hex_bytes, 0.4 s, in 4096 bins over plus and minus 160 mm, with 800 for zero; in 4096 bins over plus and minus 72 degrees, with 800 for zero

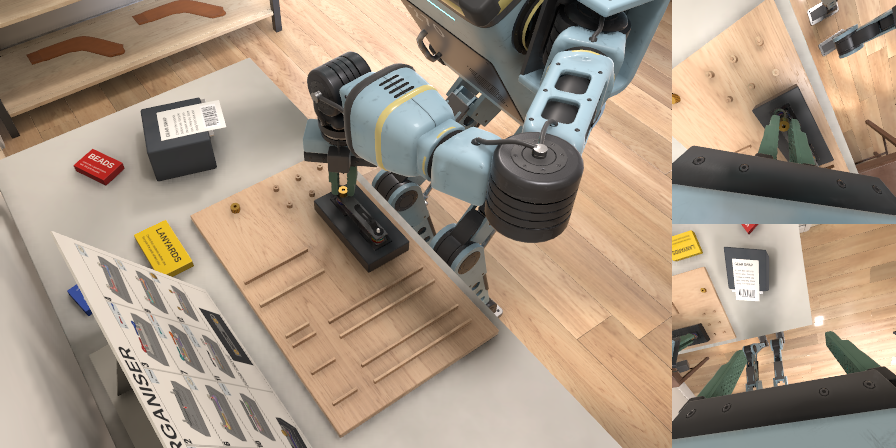R -234 521 1019, 0 100 0, -55 0 84, 110. L -10 787 715, 0 100 0, 99 0 -14, 14. Base. Camera 860, -2 78 63, 100 3 0

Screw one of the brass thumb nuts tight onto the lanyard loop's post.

8008008008008008000007F88068037FE808264FF6800800800
